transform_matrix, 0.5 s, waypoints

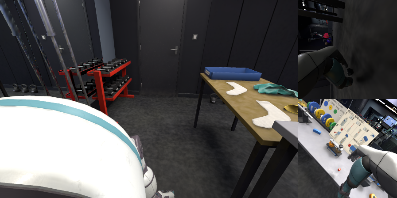R 480 -459 1001, 0 1 -100, 100 -1 0, 119, tips 21 -14 152, 30 130 154, 6 130 155. L 481 650 30, 18 72 -67, -97 24 -1, 24, tips 22 -27 153, 22 -89 154, 9 -54 93. Base. Head 80 25. Camera 242 91 1107, 16 89 -42, 98 -17 0
right matrix: 0.008 1.000 0.000 0.480 1.000 -0.008 0.006 -0.459 0.006 0.000 -1.000 1.001; gripper: 0.119; thumb: 0.021 -0.014 0.152; index: 0.030 0.130 0.154; middle: 0.006 0.130 0.155
left matrix: -0.155 -0.971 0.184 0.481 -0.649 0.241 0.722 0.650 -0.745 -0.008 -0.667 0.030; gripper: 0.024; thumb: 0.022 -0.027 0.153; index: 0.022 -0.089 0.154; middle: 0.009 -0.054 0.093
base: 0.000 0.000 0.000
head: 1.396 0.438

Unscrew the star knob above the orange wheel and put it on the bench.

right matrix: 0.001 1.000 0.000 0.480 1.000 -0.001 0.000 -0.459 0.000 0.000 -1.000 1.001
left matrix: -0.154 -0.971 0.183 0.481 -0.646 0.239 0.725 0.651 -0.748 -0.007 -0.664 0.024; gripper: 0.020; thumb: 0.022 -0.031 0.153; index: 0.022 -0.085 0.154; middle: 0.009 -0.054 0.092
